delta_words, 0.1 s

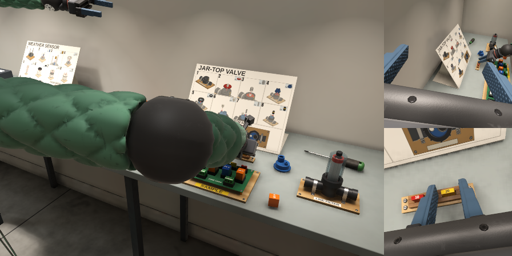R 195 541 908, 35 65 68, 89 0 -45, 31. L -344 95 1237, 98 16 -11, -14 21 -97, 110. Base. Camera 577, 0 44 90, 100 -1 0

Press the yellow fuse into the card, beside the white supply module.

R right 0 L right 0 tipaway 0 B500500500
